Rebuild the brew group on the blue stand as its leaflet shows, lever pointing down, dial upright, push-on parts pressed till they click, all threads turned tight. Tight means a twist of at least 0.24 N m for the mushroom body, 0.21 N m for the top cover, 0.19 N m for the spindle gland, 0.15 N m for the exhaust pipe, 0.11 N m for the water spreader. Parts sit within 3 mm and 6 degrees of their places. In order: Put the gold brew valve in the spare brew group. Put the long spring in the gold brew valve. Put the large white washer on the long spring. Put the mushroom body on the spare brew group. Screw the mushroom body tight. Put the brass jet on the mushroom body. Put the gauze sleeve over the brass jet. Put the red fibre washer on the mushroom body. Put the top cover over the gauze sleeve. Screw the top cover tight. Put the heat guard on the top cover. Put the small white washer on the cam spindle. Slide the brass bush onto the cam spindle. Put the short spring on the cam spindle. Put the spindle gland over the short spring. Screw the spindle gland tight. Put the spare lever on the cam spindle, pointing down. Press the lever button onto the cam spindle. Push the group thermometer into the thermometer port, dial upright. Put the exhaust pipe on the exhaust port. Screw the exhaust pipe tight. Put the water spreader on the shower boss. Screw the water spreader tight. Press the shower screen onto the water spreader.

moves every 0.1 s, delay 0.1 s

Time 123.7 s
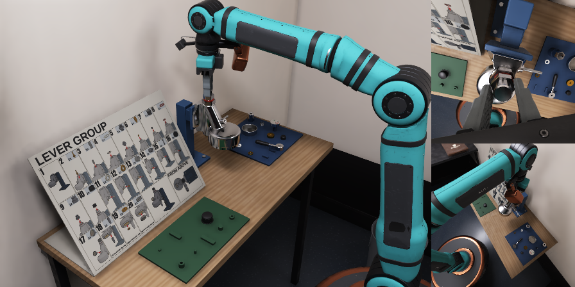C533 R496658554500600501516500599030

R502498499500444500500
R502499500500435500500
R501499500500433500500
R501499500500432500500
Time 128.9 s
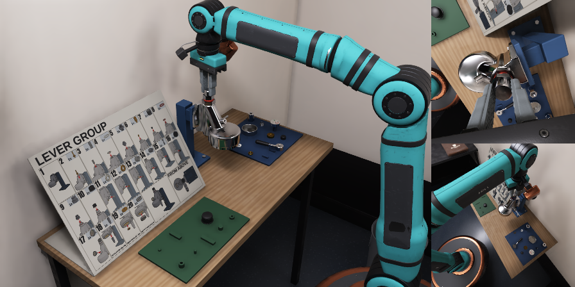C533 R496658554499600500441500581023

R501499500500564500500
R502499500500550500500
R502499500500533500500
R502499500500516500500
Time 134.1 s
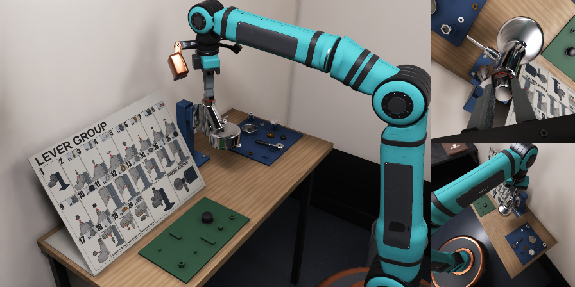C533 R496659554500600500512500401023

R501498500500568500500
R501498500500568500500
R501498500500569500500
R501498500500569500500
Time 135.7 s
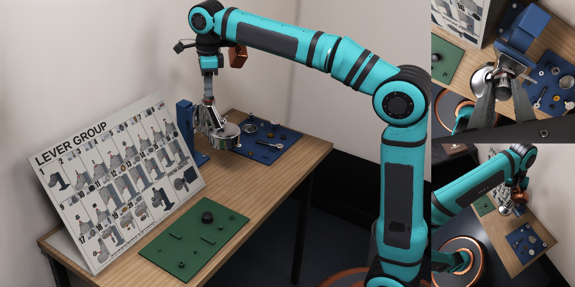C533 R496659554499600500497500600023

R502498500500516500506
hold
hold
R501499500500491500500
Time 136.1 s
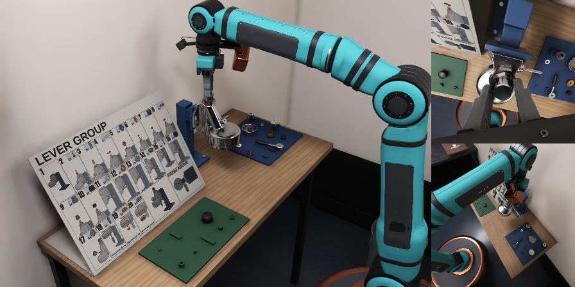C533 R496659554500600500517500599029

R501499499500470500500
R501499499500449500500
R501499499500436500500
R502499500500431500500
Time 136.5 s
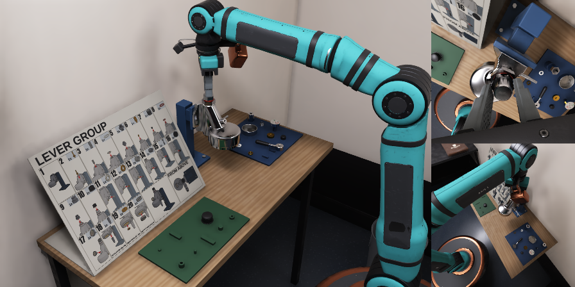C533 R496659554500600500469500595029

R502498500500430500500
R502498499500430501500
R502498499500430501500
R502499499500431501500
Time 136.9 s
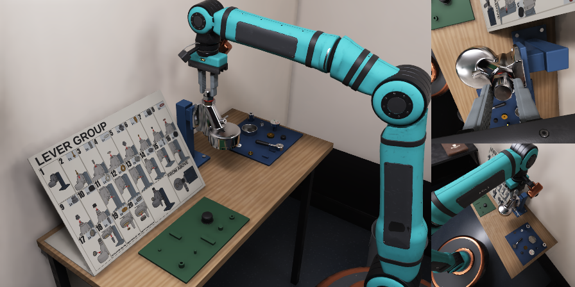C533 R496659554500600499414500550029

R502499500500431501500
R502499500500431501500
R502499500500430501500
R502498500500430500500
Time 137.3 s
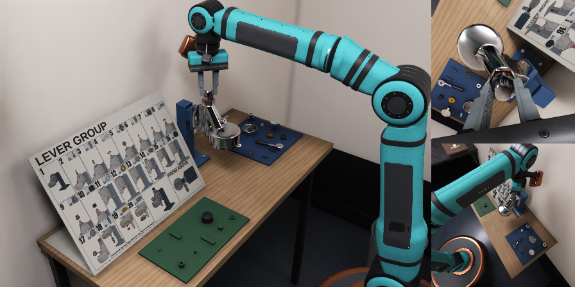C533 R496659554500600499408500461029

R502498500500430500500
R501498500500431501500
R502499500500431501500
R502499500500431501500
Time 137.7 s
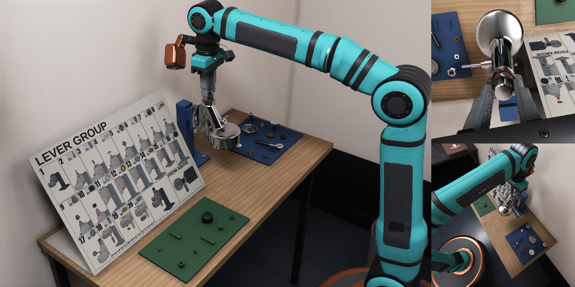C533 R496659554500600500458500409029

R502499500500431500500
R501499500500430500500
R501499500500430500500
R501498500500430500500
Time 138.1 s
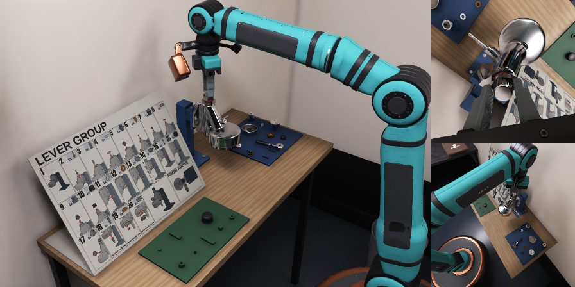C533 R496659554500600500548500412029

R501498500500437500500
R501498500500452500500
R501499500500469500471
hold
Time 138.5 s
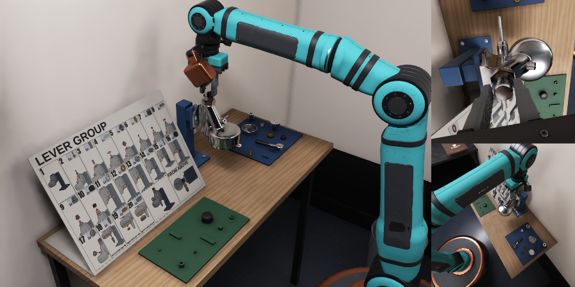C533 R496659554500600501590500457023

R502499500500494500500
hold
hold
hold
R502499500500523500500
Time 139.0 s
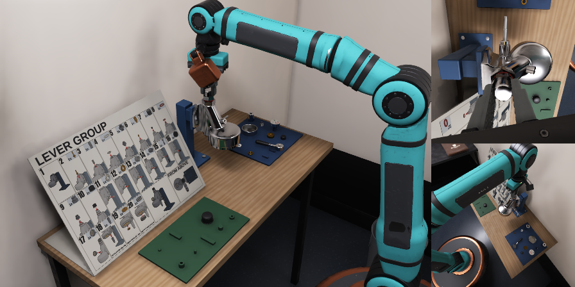C533 R496659554500600501592500462023

R502499499499546500500
R502499499499564500500
R502499499499569500500
R502499499500570500500
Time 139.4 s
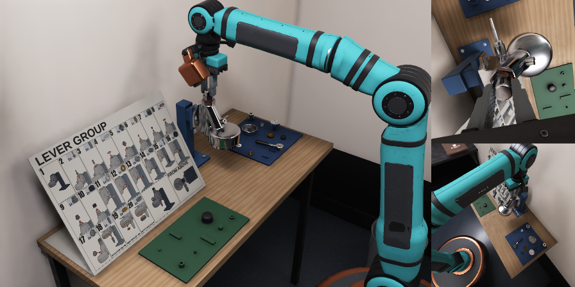C533 R496659554500600500561500421023

R501499499500569500500
R501499499500569500500
R501499499499570500500
R501499500499570500500
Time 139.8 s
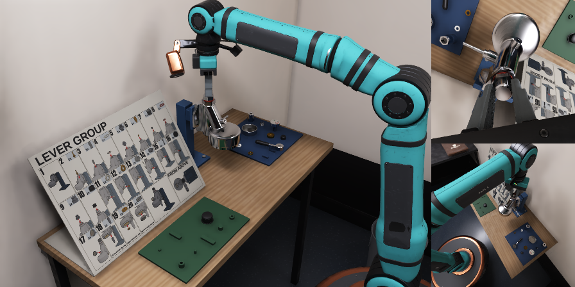C533 R496659554500600500482500402023

R501499500500570500500
R501499500500569500500
R501499500500570500500
R501499500500570500500
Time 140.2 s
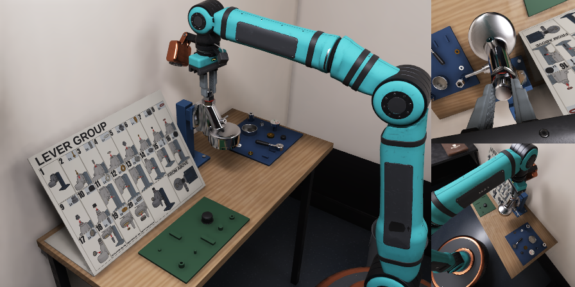C533 R496659554500600499415500447023

R501499500500570500500
R501499500500569500500
R501499500500569500500
R501499500500570500500
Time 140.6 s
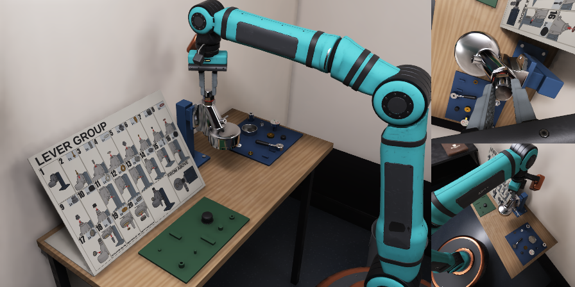C533 R496659554500600499404500527023

R501499500500570500500
R501499500500570500500
R502499500500567500500
R502499500500554500500
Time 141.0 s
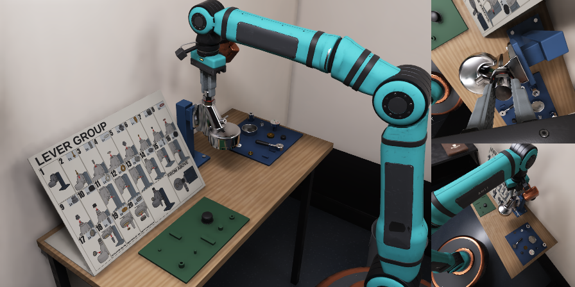C533 R496659554499600500454500589023

R502499500500538500500
R501499500500520500500
R501499500500509500500
hold
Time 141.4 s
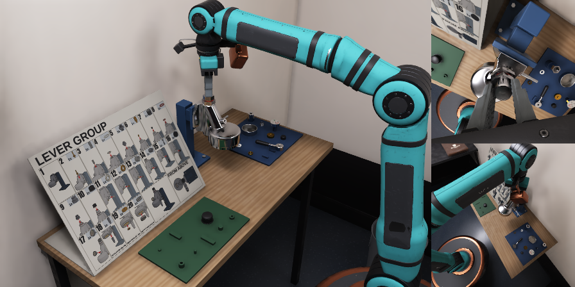C533 R496659554499600500494500600023

hold
hold
R501499500500501500510
R501499500500501500507
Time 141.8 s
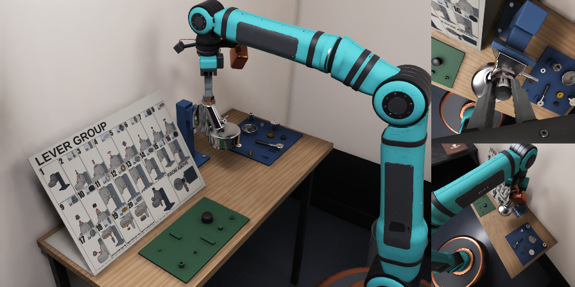C533 R496659554500600500495500600023

hold
hold
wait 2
R502494499500500500515
R502485499
